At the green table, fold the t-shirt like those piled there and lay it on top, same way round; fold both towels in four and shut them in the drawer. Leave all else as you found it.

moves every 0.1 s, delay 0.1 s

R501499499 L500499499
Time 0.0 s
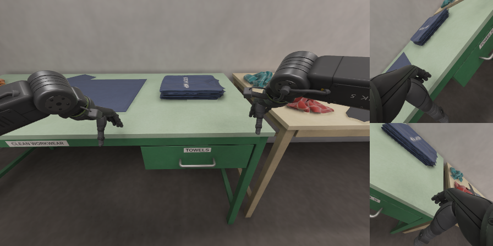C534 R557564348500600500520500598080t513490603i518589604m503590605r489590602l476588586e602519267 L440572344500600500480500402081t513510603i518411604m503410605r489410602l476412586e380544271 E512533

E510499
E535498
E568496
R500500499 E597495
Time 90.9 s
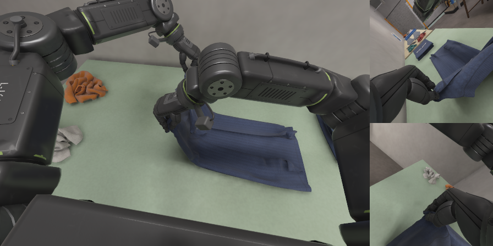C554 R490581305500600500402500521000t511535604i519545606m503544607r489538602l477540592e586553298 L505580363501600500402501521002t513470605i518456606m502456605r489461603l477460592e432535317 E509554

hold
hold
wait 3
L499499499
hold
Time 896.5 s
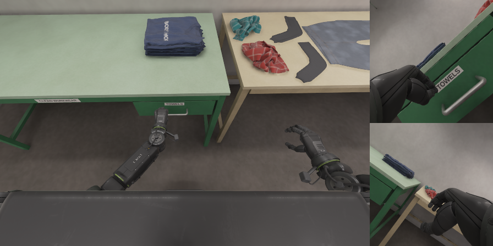C560 R596624306486582555500444583036t513515604i518563605m503563605r490564602l477566592e629536240 L476658356502573568498568427000t511459600i517460604m502460604r490458602l476457592e433623248 E500560

Lt501506501i501499501m501499500
hold
hold
Rt500494500i500506500m500506500r500506500l500506500 L493495491499500500500t499507502i501496501m500496502r499496501l499496501
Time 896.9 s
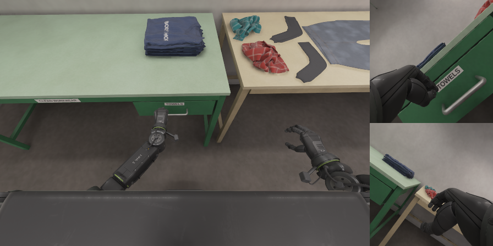C560 R596624306486582555500444583036t513515604i518563605m503563605r490564602l477566592e629536240 L476658355502573568498568427000t512464601i519458606m503460604r490458602l476457592e433623248 E500560

Rt500489500i500512500m500512500r500511500l501508500 L486490482498500500500t499520504i502479503m499478504r499481504l497481502
Rt500484500i500516500m500516500r500515500l500515497 L480486475497500500500t500538503i501459500m500459502r498462502l498464498
Rt500482500i500515501m500518500r500517499l500515495 L478485472496500500500t501541500i500461499m501458499r501462500l501463494
Rt500484499i500513500m500515500r500513499l500513495 L478485472496500500500t501529498i499473497r502474497l502477494
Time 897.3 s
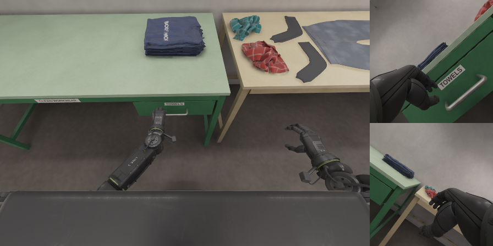C560 R596624306486582555500444583057t513505605i518574605m503574605r490574603l477575591e629536240 L472656351501574567498567426030t511483605i520441609m502439608r488439606l473438594e429622244 E500560

Ri500508499m500510500 L479485472496500500500t501515497i498484496m501487497r502486497l502489495
Ri500505499r500505500l500503498 L479486472496500500500l501495497
L479487472496500500500t500501500r500496499l501497498
Rr500502500 L479488472496500500500
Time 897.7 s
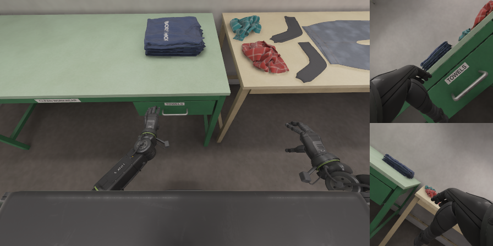C560 R597624306486582555500444583080t512490603i518587605m503589605r490588602l477586587e629536240 L466651343501577563498563423081t512512603i518412605m504411605r490412603l476414587e421620237 E500560

Rr500501500 L479489473497499500500e473485481
L479489473497498500500t501499500
L479490473497498500500
L479490473496498500500i500501500
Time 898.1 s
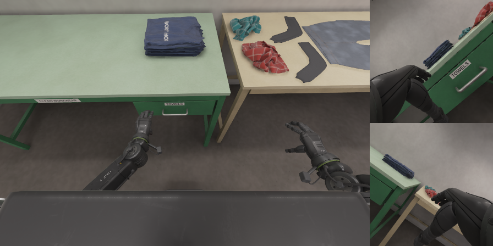C560 R597624306486582555500444583080t512489603i518587605m503590605r490590602l477585587e629536240 L460648334501580560499560420081t512512603i518410604m504410605r490410602l477415587e412615230 E500560

L479491474496498500500
L479491474496498501500t500499501
L480492475496498500500
L480493475496498500500
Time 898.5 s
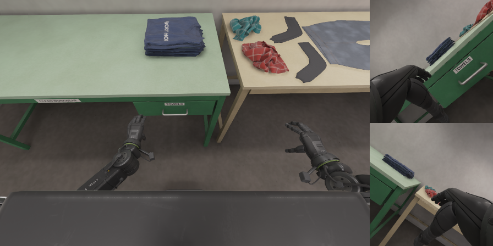C560 R597624306486582555500444583080t512489603i518587605m503590605r489590602l477585587e629536240 L453645326500582557500557418081t513511603i518411604m504410605r490410602l477414587e405610224 E500560

L481494477496498500500
L486496483
hold
L496499495
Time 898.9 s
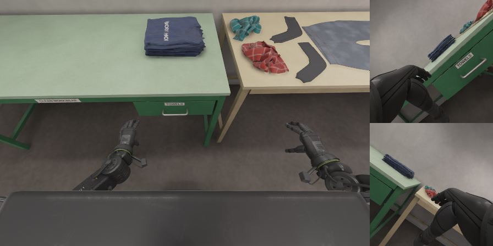C560 R597624306486582555500444583080t512489603i518587605m503590605r489590602l477585587e629536241 L448643319499585553502553415081t513510603i518411604m504410605r490410602l477414587e400605219 E500560

hold
L499500499
hold
hold
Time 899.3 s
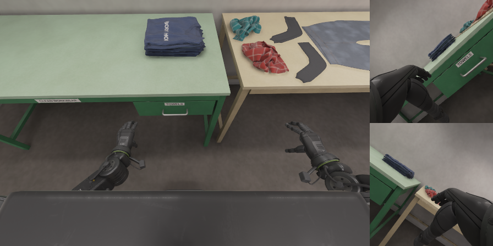C560 R597624306486582555500444583080t512489603i518587605m503590605r489590602l477585587e629536240 L447643317498585553502553415081t513510603i518411604m504410605r490410602l477414587e399604218 E500560

hold
hold
hold
hold
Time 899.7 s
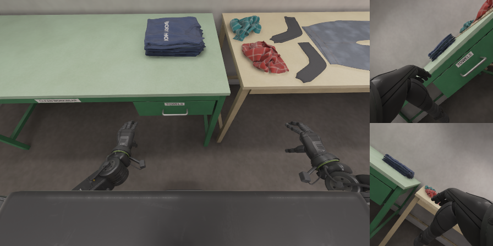C560 R597624306486582555500444583080t512489603i518587605m503590605r489590602l477585587e629536240 L447643317498585553502553415081t513510603i518411604m504410605r490410602l477414587e399604218 E500560

hold
hold
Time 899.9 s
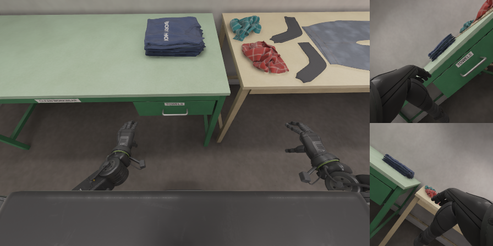C560 R597624306486582555500444583080t512489603i518587605m503590605r489590602l477585587e629536240 L447643317498585553502553415081t513510603i518411604m504410605r490410602l477414587e399604218 E500560

hold
hold
hold
hold
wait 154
done
